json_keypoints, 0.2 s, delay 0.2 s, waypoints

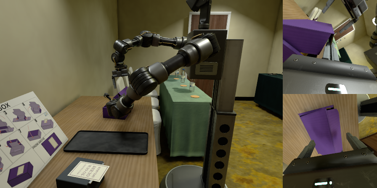R 580 -16 1020, -14 1 -99, -99 1 14, 103. L 542 107 969, -1 -100 1, -75 1 66, 2. Base. Camera 246 1196 1299, 15 -95 -26, -99 -16 1
{"right": {"points": [596.8, -16.4, 1139.2, 641.2, -16.2, 1011.8, 519.2, -15.0, 1028.8]}, "left": {"points": [543.3, 226.7, 968.2, 533.8, 106.8, 976.1, 550.5, 106.5, 961.6]}, "base": [0.0, 0.0, 0.000]}

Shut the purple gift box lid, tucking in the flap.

{"right": {"points": [598.2, 16.8, 1086.7, 641.9, 16.2, 959.0, 520.0, 18.3, 976.8]}, "left": {"points": [544.3, 226.1, 963.7, 534.8, 106.2, 968.9, 551.5, 106.1, 957.3]}, "base": [0.1, 0.0, 0.001]}
